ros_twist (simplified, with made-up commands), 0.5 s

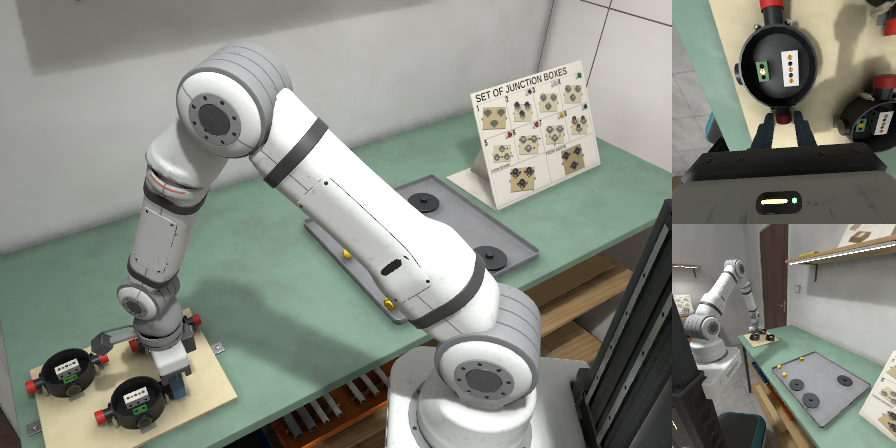R 532 -94 34, 0 0 -100, 59 -80 0, 28. Base. Camera 189 457 824, 9 -79 -60, -99 -12 0

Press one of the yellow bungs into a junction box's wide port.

twist: {linear: {x: -0.084, y: -0.060, z: 0.106}, angular: {x: 0.00, y: 0.00, z: 0.13}}
gripper: {position: 0.036}
cmd_vel: {linear: {x: 0.000, y: 0.000}, angular: {z: 0.000}}
